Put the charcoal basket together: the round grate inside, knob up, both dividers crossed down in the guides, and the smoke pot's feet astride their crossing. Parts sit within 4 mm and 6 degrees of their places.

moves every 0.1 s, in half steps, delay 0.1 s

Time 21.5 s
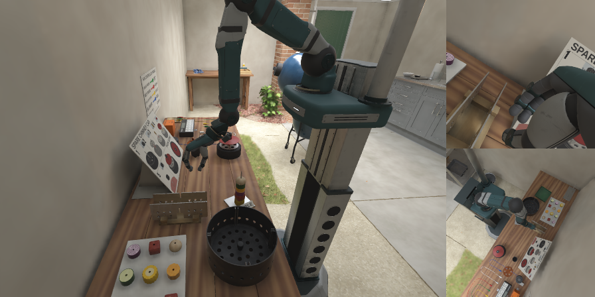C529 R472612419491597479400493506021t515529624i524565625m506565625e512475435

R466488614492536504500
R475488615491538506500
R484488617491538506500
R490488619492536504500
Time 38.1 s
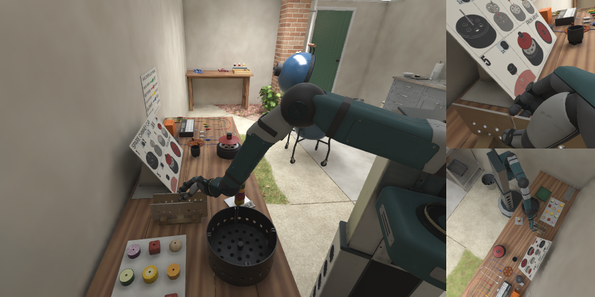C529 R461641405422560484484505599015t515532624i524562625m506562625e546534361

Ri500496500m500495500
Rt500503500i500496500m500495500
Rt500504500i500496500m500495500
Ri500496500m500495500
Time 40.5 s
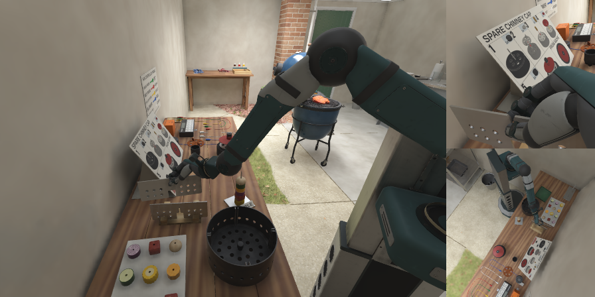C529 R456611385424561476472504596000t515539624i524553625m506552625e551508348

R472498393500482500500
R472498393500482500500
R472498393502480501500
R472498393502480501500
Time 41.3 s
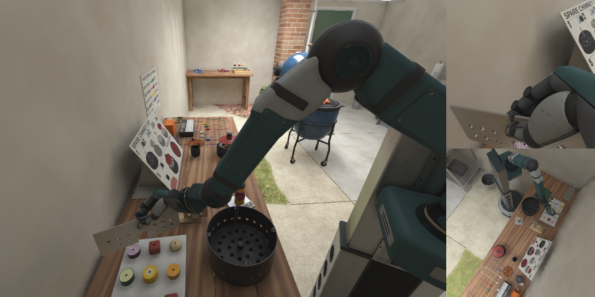C529 R445611341433561457448502585000t515539624i524553625m506552625e545507330

R474500394502482501500
R474498397502482501500
R477496406500484503500
R481498421499486502500
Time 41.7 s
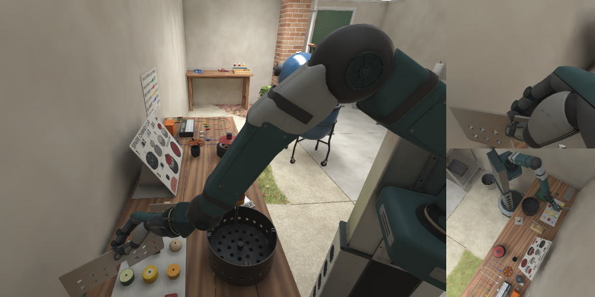C529 R440611320439561450437501578000t515539624i524553625m506552625e543509321

R487498446500490500500
R493498465500494500500
hold
hold
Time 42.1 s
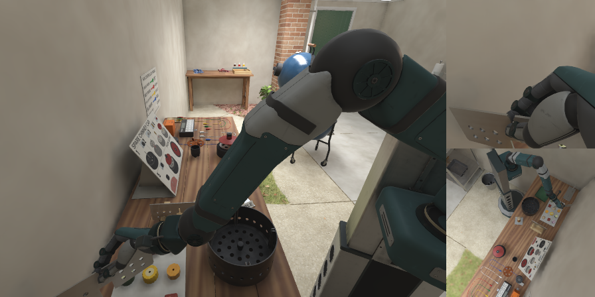C529 R439611312441561447433501575000t515539624i524553625m506552625e542510318

hold
R501498498
B497500502
Rt503510496 B492500505
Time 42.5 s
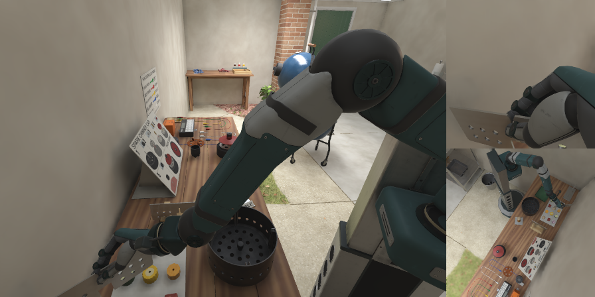C529 R439611311441561447433501575000t515539624i524553625m506552625e542510318

B485500510
B479500515
B473499520
R501496498 B467499525
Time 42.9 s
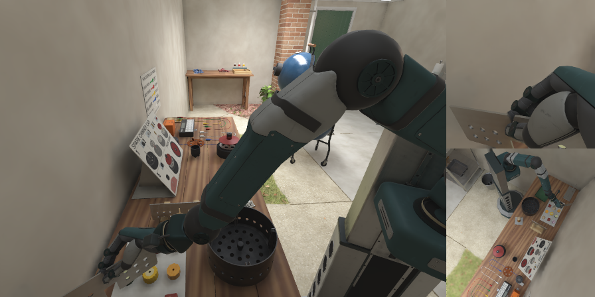C529 R443611312443561444430501572000t515539624i524553625m506552625e546510322

B462499527
B456499530
B451498534
B446498538
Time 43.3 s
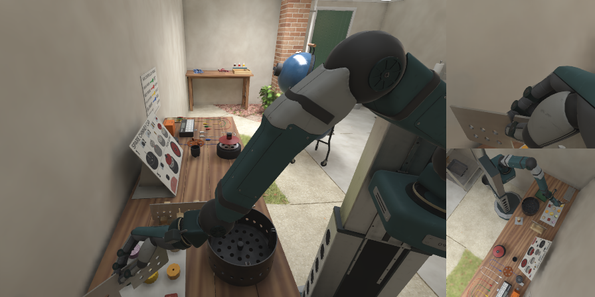C529 R452611312449561439424501565000t516539624i524553625m506552625e554510332

B442498540
B438498543
R502498501 B434497546
B431497549
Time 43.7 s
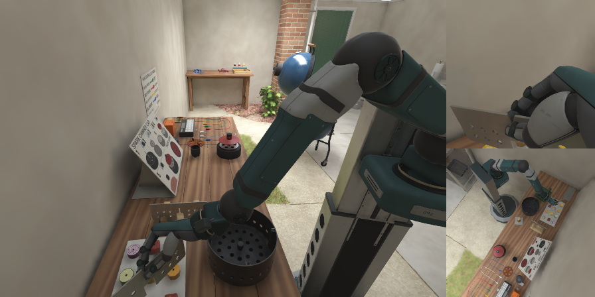C529 R465611315457561434417501555000t516539624i524553625m506552625e563510347

B429497550
B427496551
B425496553
R501498498 B424496552
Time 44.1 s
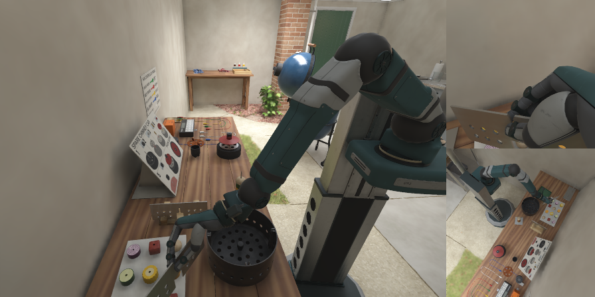C529 R480611319467561428409501542000t516539624i524553625m506552625e572510366

B423496552
B423496553
B424496553
B425496552
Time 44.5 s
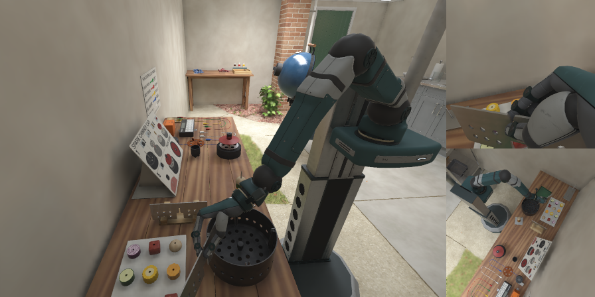C529 R494611328479561423404501527000t516539624i524553625m506552625e578510388

B426496551
R500498500500500500500 B429496549
B431496548
B434497545
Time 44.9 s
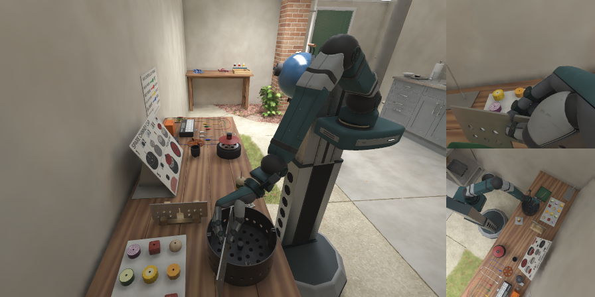C529 R507611336491561421401501512000t516539624i524553625m506552625e581510409

B437497542
R499498502 B440497540
B445498538
B450498534
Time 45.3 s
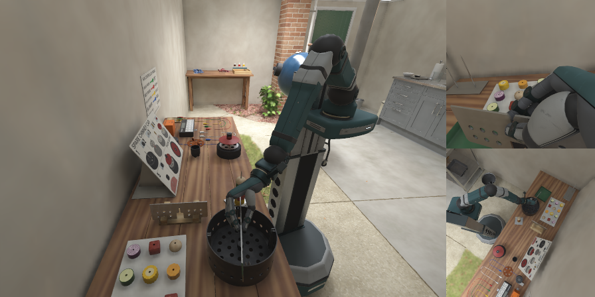C529 R516611346500561421400501500000t516539624i524553625m506552625e580510427

B455498531
B460498528
Rt501510497 B465499523
R500498500 B472499518
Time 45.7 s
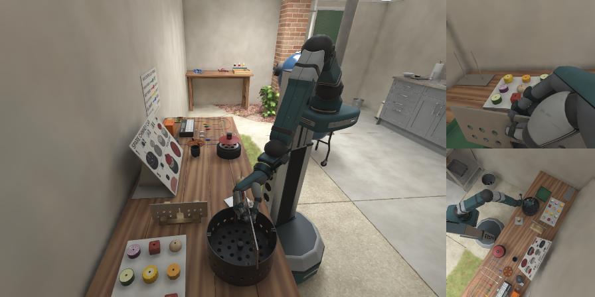C529 R522611353507561421400501491000t516539624i524553625m506552625e578510439

R499500502 B477499514
B484499510
B490499506
B496499503
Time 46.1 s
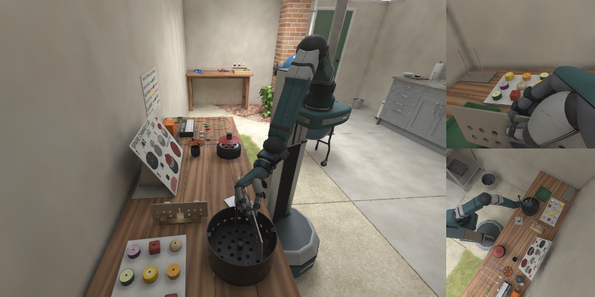C529 R522611357510561421401501489000t515539624i524553625m506552625e577510445

hold
hold
hold
hold
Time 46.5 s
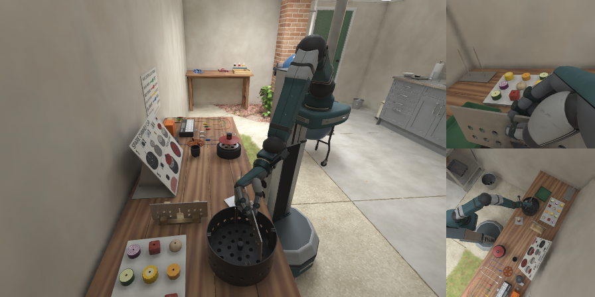C529 R523611357510561421401501488000t515539624i524553625m506552625e577510445

hold
hold
hold
hold
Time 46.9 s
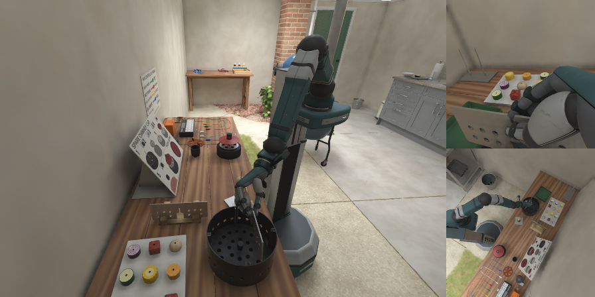C529 R523611356510561421401501488000t515539624i524553625m506552625e577510445

R495502504499500502500 B500500500
R488508506499500504500
R480518510498500509500
R475522514499500512500
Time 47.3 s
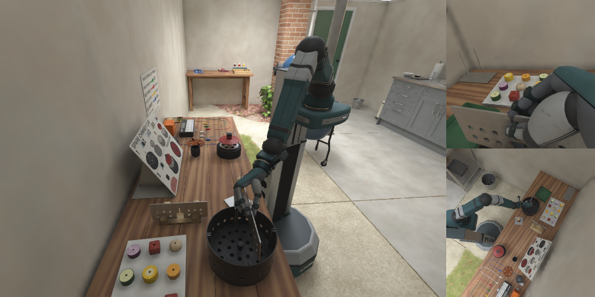C529 R521613357508561421401497488000t515539624i524553625m506552625e575512444

R478520513500500510500
R483512510500500507500
R491506506
R496500502499500502500
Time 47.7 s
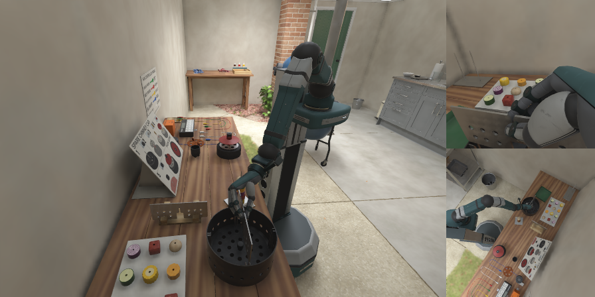C529 R517616359504561421401492488000t515539624i524553625m506552625e573516444

hold
hold
R499500502500502497500
R498504503
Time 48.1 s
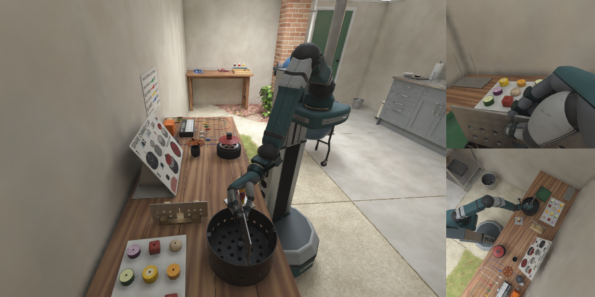C529 R517616359504561421401493489000t515539624i524553625m506552625e573516444

R499512502500502497500
R499518502
R500516500
R500510500
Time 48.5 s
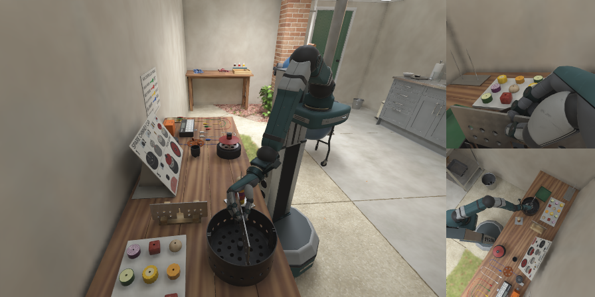C529 R516620359505560420401494490000t515539624i524553625m506552625e572518443

R502504501
hold
hold
hold
R502506501
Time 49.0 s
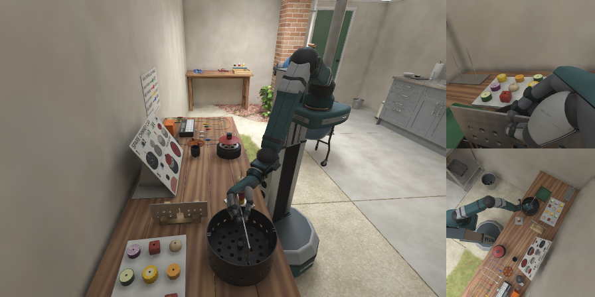C529 R516621359505560420401494490000t515539624i524553625m506552625e572519443

R502516501
R502526501
R500534500
R502542501
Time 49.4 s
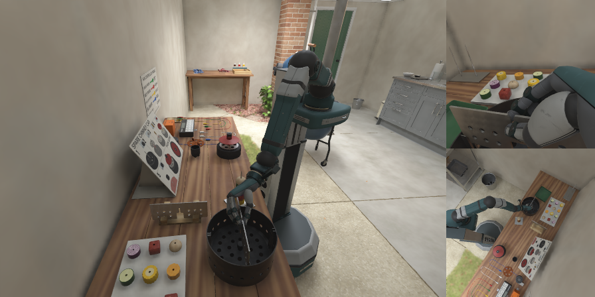C529 R516626359505560420401494490000t515539624i524553625m506552625e571523442

R502546501
R502546501
R500542500
R500532503
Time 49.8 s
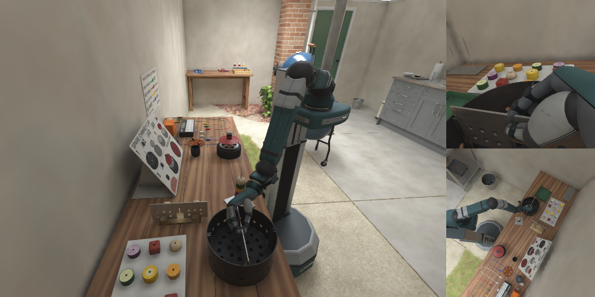C529 R517636359505560420401494489000t515539624i524553625m506552625e569532440

R500522503
hold
R500502500
hold
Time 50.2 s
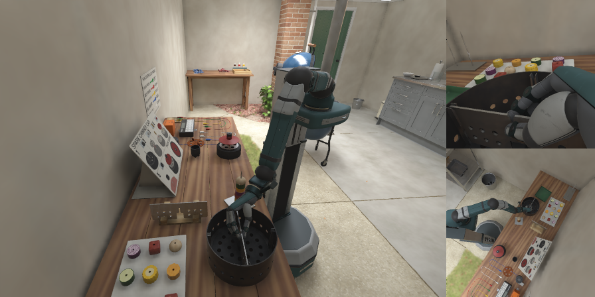C529 R516639359505560420401494490000t515539624i524553625m506552625e569534439

hold
Rt501508498m500496498
Rt500503499i500499499m500499499
Rt500499500i500501500m500501500
R500500500t500497500i500503500m500503500
Rt500495500i500505500m500505500
Rt500492500i500508500m500510500
Rt500495500m500508500
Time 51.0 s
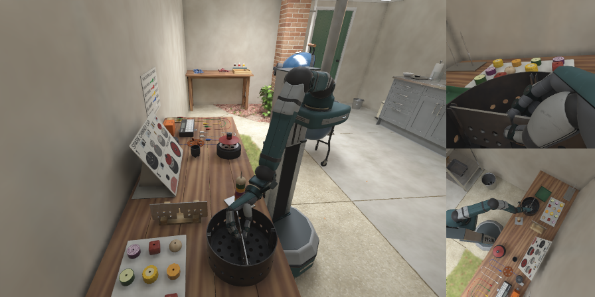C529 R516639359505560420401494490009t515534624i524558625m506558625e569534439

Rm500505500
R502498501t500498500i500503500m500503500
R502492501
R500482500
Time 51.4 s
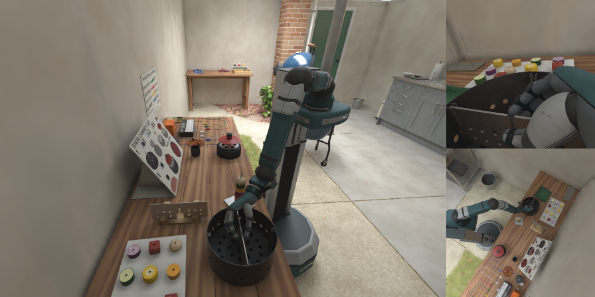C529 R517638359505560420401494490019t515530624i524563625m506564625e569534439

R500466500
R500452500
R500444500
R500446500
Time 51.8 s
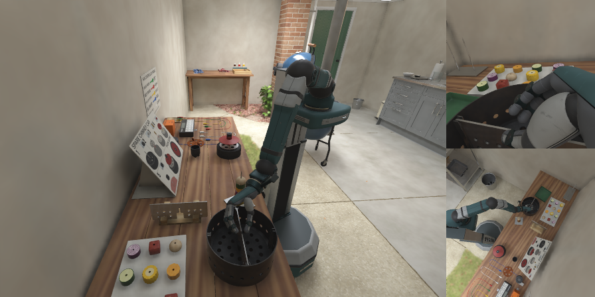C529 R516629359505560420401494490020t515530624i524564625m506564625e570526441

R501460498
R501474498
R501488498
hold
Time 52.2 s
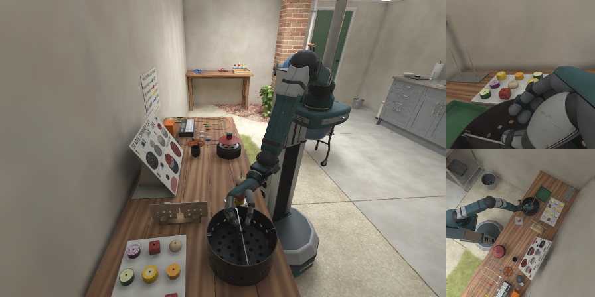C529 R516623359505560420401494490020t515530624i524564625m506564625e571521442

hold
R501498498503498502500t500499500i500501500m500501500
R501496496505496506500
R500492493509492512500
R500490490515488516500
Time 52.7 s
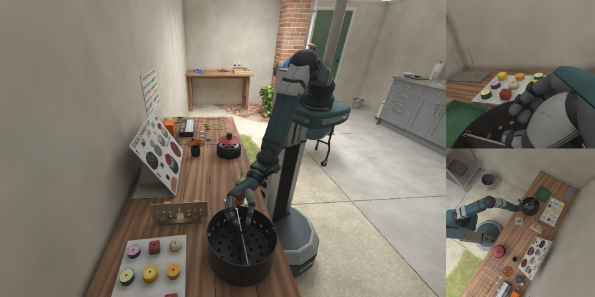C529 R516623359504563422401491487021t515529624i524565625m506565625e572521442

R499486487519484521500
R501484486522482524500
R499482484523480527500
R499482484523480527500
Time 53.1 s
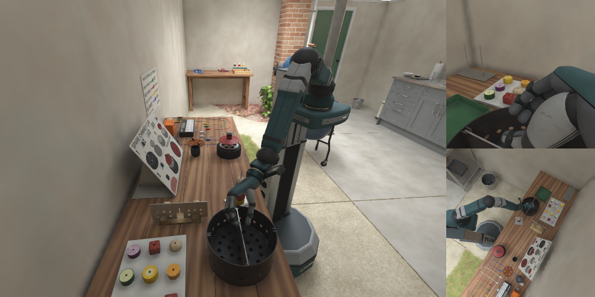C529 R516620356502573432406479474021t515529624i524565625m506565625e573518443

R502484484521480525500
R502484484521480525500
R502484484521480525500
R500484483521480525500
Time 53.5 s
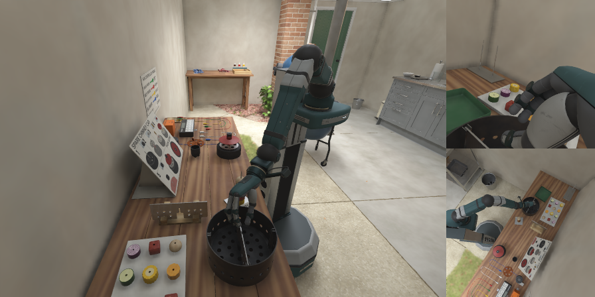C529 R516617354496583445416467456021t515529624i524565625m506565625e574517442

R500484483521480525500
R502486484523480527500
R502484484523480527500
R503486485521480525500
